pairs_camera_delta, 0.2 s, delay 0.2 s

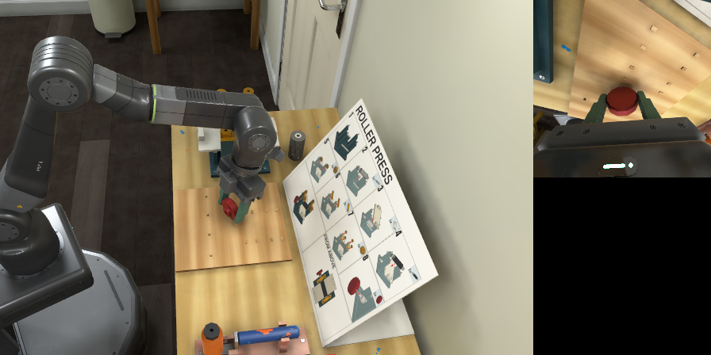R -81 71 1099, -26 72 64, 61 64 -47, 54. Base. Camera 937, 5 -63 -77

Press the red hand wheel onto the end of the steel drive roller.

position x=+1 y=-17 z=-19 rotation rx=-0.1 ry=+0.1 rz=-0.4 grip=-10 | base forward=+0 left=+0 turn_left=+0.0
